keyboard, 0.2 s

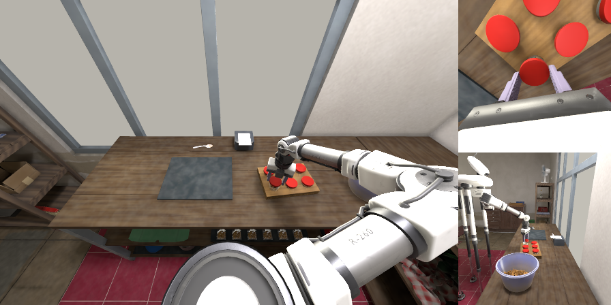R 223 610 418, 0 100 0, 94 0 -35, 57. Base. Head -1 45. Camera 1456, 0 71 70, 100 0 0

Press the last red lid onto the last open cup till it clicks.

> f6 s1 x10
